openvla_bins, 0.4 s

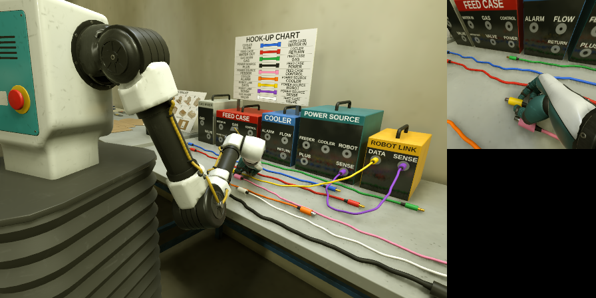R 61 91 1009, -49 63 60, 65 -20 73, 3, tips 17 34 123, 16 60 124, 6 43 67, -9 40 59, -21 41 53. Base. Camera 377, 3 -96 -28

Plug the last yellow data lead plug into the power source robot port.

129 121 126 132 128 134 0 128 128 128 128 128 128 128 128 126 128 129 127 128 129 127 128 128 128
